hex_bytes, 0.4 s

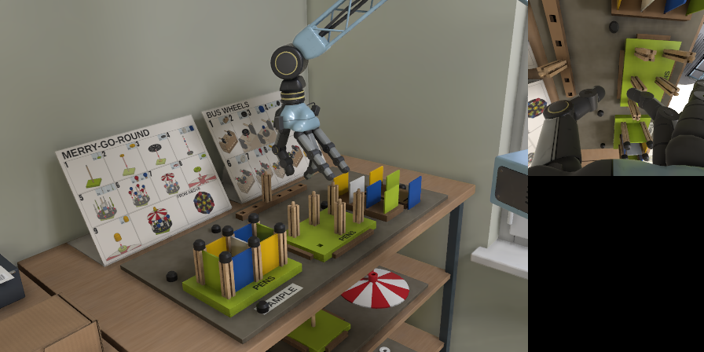R 66 464 1247, 5 100 -5, 72 -7 -69, 37, tips 0 -31 175, 30 125 157, 0 29 178, -30 125 157. Camera 627, -2 36 93, 100 5 0

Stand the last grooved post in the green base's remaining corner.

8A03A97C581681E81CC1C800800800800800800800800800800800800
